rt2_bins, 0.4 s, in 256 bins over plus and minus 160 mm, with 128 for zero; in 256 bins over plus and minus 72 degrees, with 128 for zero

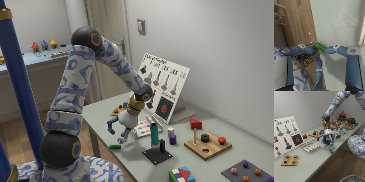R 201 347 857, -52 11 -85, 79 -31 -53, 37, tips 0 -26 132, 23 13 133, -23 13 132. Base. Camera 271 -634 1494, 3 92 -40, 99 -8 -9

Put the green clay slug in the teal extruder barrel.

0 123 129 124 135 131 136 188 128 128 128 128 128 128 128 128 128 128 128 128
